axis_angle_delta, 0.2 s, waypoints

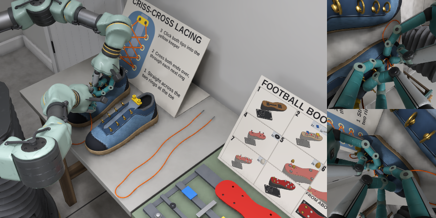R 495 -14 99, 42 65 -63, -64 -28 -72, 18, tips 0 24 115, 12 6 146, -12 6 146. L 517 6 98, -43 -12 -89, -68 -61 41, 11, tips 0 -28 100, 5 -4 145, -5 -4 145. Base. Camera 423 -1027 1000, 22 68 -70, 95 -31 0

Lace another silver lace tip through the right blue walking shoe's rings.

right position: -2.0 -1.5 0.9; gripper: 1.8; thumb: 0.0 0.0 0.0; index: 0.0 0.0 0.0; middle: 0.0 0.0 0.0
left position: 0.1 0.1 0.3; rotation: 0.60 -0.79 -0.16 9.8; gripper: 2.1; thumb: 0.0 -0.1 0.1; index: -1.9 0.3 -1.2; middle: 1.9 0.2 -1.2
base: 0.0 0.0 0.0
